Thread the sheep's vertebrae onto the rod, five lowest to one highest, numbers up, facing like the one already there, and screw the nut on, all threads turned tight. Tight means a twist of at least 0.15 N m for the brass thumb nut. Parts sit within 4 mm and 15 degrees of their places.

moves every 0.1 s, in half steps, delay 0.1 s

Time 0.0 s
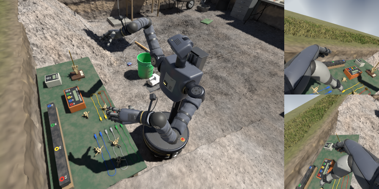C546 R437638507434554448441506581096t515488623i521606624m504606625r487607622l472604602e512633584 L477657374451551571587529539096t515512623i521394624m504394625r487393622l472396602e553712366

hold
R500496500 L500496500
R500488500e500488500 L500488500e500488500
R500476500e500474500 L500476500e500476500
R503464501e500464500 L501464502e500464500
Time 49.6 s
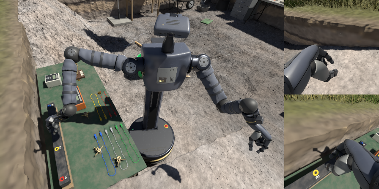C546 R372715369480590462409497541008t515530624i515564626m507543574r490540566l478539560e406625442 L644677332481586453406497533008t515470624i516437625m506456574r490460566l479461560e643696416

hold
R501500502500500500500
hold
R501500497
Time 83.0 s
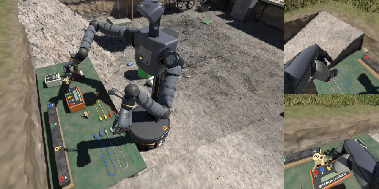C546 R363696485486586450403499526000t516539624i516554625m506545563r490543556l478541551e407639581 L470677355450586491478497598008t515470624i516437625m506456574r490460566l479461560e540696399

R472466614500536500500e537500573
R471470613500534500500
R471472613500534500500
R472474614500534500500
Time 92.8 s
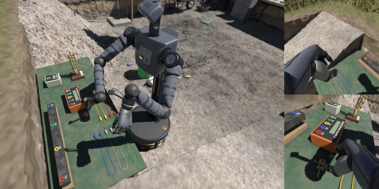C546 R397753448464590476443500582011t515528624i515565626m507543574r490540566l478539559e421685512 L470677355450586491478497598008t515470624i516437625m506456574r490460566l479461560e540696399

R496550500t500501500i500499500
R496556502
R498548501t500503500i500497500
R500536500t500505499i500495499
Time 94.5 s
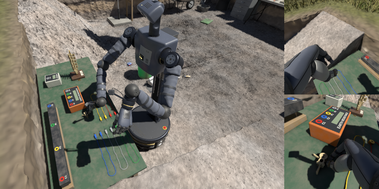C546 R396767448465590475443500582000t515539624i516555626m507543574r490540566l479539559e426691510 L470677355450586491478497598008t515470624i516437625m506456574r490460566l479461560e540696399

R500498500t502515494i503486494
R500490500t501514495m500500497r500500497l501500497
R500478500m500500497r500500497
R500462500m500500497r500500497l500500498
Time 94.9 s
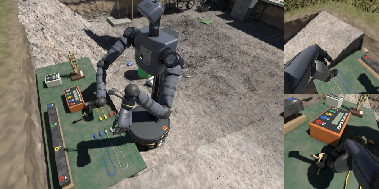C546 R396765448465590475443500582000t515540624i518554625m507543570r490540562l479539555e426691511 L470677355450586491478497598008t515470624i516437625m506456574r490460566l479461560e540696399

R500448500m500500497r500500497l500500498
R500442500
R500446500t502513495m500500497r500501497l500501498
R498466501
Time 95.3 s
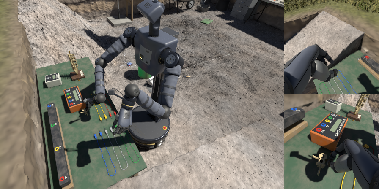C546 R396755448465590475443501582000t515540624i518554625m507543567r490540559l479540553e422688513 L470677355450586491478497598008t515470624i516437625m506456574r490460566l479461560e540696399

Rm500500497l500501498
Rm500501498r500501499
R500500500
R501496502
R496482511500496500500m500501499r499501499l500501500
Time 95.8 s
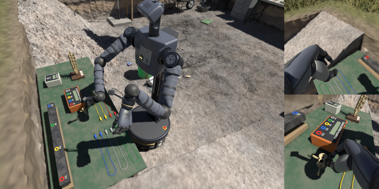C546 R396752448465590476443500582000t515540624i518554625m507544563r490542557l478541551e420686514 L470677355450586491478497598008t515470624i516437625m506456574r490460566l479461560e540696399

R488464521500490500500e469478531
R481444534500484500500e455464549
R474430546500480500500
R465418560500476500500
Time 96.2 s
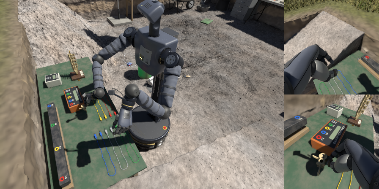C546 R393743453467590473436500577000t515540624i518554625m507545563r490542556l478542551e412680525 L470677354450586491478497598008t515470624i516437625m506456574r490460566l479461560e540696399

R460410572500472500500
R456410578500470500500t503513496r500501499e459434619
R455416580497470499500e472432623
R453422586499472498500e488438629
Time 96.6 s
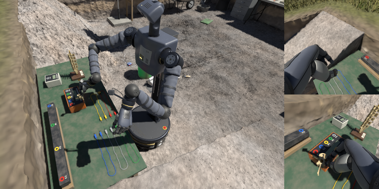C546 R385724468474590466422500562000t516540624i518554625m507545563r490543556l478542551e403666550 L470677355450586491478497598008t515470624i516437625m506456574r490460566l479461560e540696399

R451424589500472500500e503438632
R449428590500470500500
R448432593500470500500
R447436596500472500500
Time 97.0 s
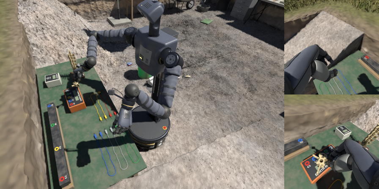C546 R374708487482590461410501544000t516540624i518554625m507545563r490543556l478542551e407654578 L470677355450586491478497598008t515470624i516437625m506456574r490460566l479461560e540696399

R446440598500472500500
R443444600498470501500
R444450602500470500500
R442454603500470500500
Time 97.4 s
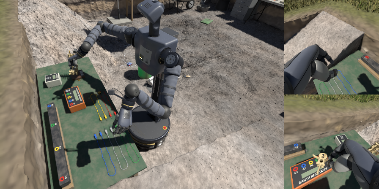C546 R363696508491590458403501523000t516540624i518554625m507545563r490543556l478542551e420646601 L470677355450586491478497598008t515470624i516437625m506456574r490460566l479461560e540696399

R442456603500470500500
R440460604500470500500
R440466604500470500500
R439472606500470500500
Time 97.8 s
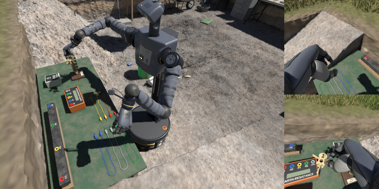C546 R350687531501590457400502502000t516540624i518554625m507545563r490543556l478542551e430642611 L470677355450586491478497598008t515470624i516437625m506456574r490460566l479461560e540696399

R440476608500470500500
R440480608500470500500
R442486603500470500500t504513495
R446492594500474500500
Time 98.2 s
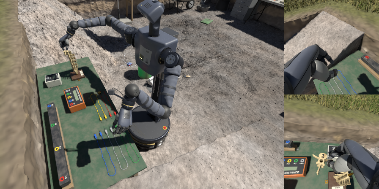C546 R338682554511590457402502480000t516540624i518554625m507545563r490543556l478542551e429643610 L470677355450586491478497598008t515470624i516437625m506456574r490460566l479461560e540696399

R452496582500478500500
R461498566501482502500
R473502549501486502500
R487502527
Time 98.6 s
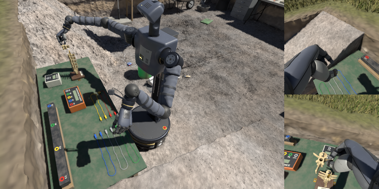C546 R328681570517590459406502465000t517540624i518554625m507545563r490543556l478542551e420645601 L470677355450586491478497598008t515470624i516437625m506456574r490460566l479461560e540696399

R496500509
hold
hold
R504502507501490502500
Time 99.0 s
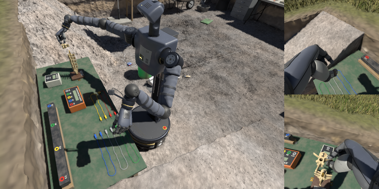C546 R327681572518590460407502464000t517540624i518554625m507545563r490543556l478542551e419645600 L470677355450586491478497598008t515470624i516437625m506456574r490460566l479461560e540696399

R505504515499480503500
R504506518499476503500
R504508516499476503500
R504514512499480503500
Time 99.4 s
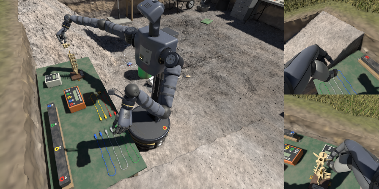C546 R328682576521590462413500451000t517540624i518554625m507545563r490543556l478542551e414645593 L470677355450586491478497598008t515470624i516437625m506456574r490460566l479461560e540696399

R504522507498488501500
R503526505500494500500
R502528504
R501524502
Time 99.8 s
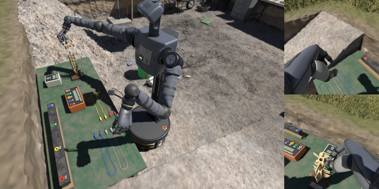C546 R329686577524590463417499444000t517540624i518554625m507545563r490543556l478542551e411646588 L470677355450586491478497598008t515470624i516437625m506456574r490460566l479461560e540696399

R500520500
R499518498
R501518497t502513495
R502518499
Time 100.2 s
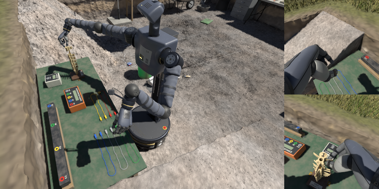C546 R329692577524590463417499444000t517540624i518554625m507545563r490543556l478542551e410648587 L470677355450586491478497598008t515470624i516437625m506456574r490460566l479461560e540696399

R501518502
hold
R500504500
hold
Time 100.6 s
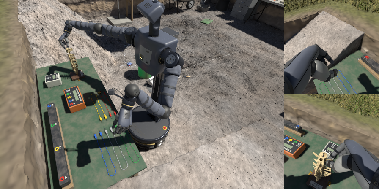C546 R329695577524590463417499444000t517540624i518554625m507545563r490543556l478542551e410649586 L470677355450586491478497598008t515470624i516437625m506456574r490460566l479461560e540696399

hold
R500518500
R500534500
R500532500
